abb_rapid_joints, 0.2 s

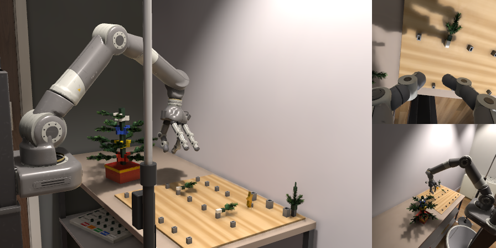R joints -14 37 6 85 -33 83 74, 598 151 960, -18 -14 -97, 26 -96 9, 26, tips 0 -25 176, 30 125 157, 0 23 178, -30 125 157. Torso joints 738. Base. Camera -204 -1408 1436, 48 85 -21, 87 -49 1
MoveAbsJ [-13.9,37.4,5.9,85.3,-32.5,83.5,73.9], vmax, fine, tool0;
g_MoveTo 25.5;
Set_thumb [0.0,-25.5,175.6];
Set_index [30.3,124.5,157.2];
Set_middle [0.0,23.4,177.8];
Set_ring [-30.3,124.9,156.8];
Set_torso [738.3];
Set_base [0.0,0.0,0.0];

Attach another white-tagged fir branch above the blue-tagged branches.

MoveAbsJ [-12.0,42.3,4.5,83.5,-30.4,80.3,76.3], vmax, fine, tool0;
g_MoveTo 25.8;
Set_thumb [0.0,-25.6,175.6];
Set_index [30.3,123.9,157.7];
Set_middle [0.0,23.6,177.8];
Set_ring [-30.3,125.1,156.8];
Set_base [-0.1,0.0,0.0];
